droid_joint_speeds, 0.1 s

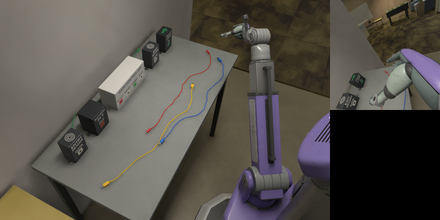R joints 56 133 100 7 -71 71, 451 -479 370, 86 -8 -50, -16 -98 -12, 65, tips 15 -10 122, 16 103 119, 6 37 87, -9 32 79, -19 32 71. Torso joints 426. Base. Camera 147 687 1156, 32 -57 -76, -87 -49 0

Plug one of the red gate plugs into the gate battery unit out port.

[0.00, 0.00, 0.000, 0.00, 0.00, 0.00, 0.30, 0.000, 0.000, 0.000, 0.000, 0.000, 0.000, 0.000, 0.000, 0.000, 0.000, 0.000, 0.000, 0.000, 0.000, 0.000, 0.000, -0.015, 0.049, 0.00]
